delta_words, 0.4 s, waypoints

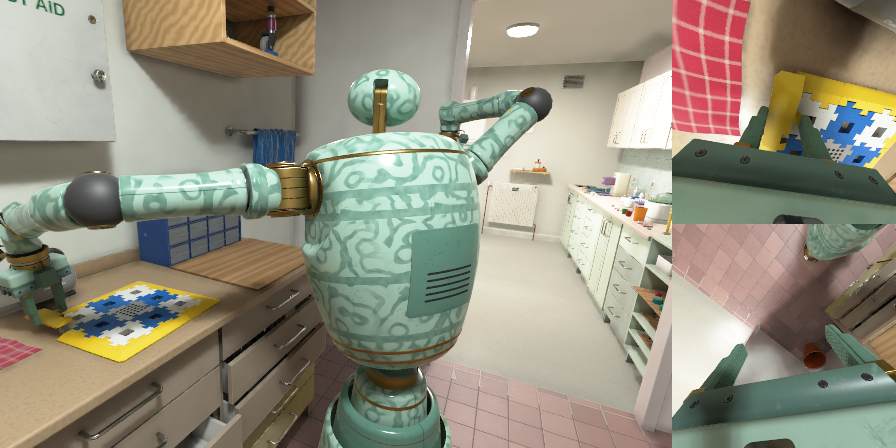R 392 117 1266, 0 100 0, -86 0 -51, 110. L -622 401 715, 5 99 12, 35 -13 93, 44. Base. Camera 445, 1 24 97, 100 -4 0

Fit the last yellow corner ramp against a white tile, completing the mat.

R right 1 away 1 L left 2 down 6 near 2 tipaway 0 close 6 B500500500
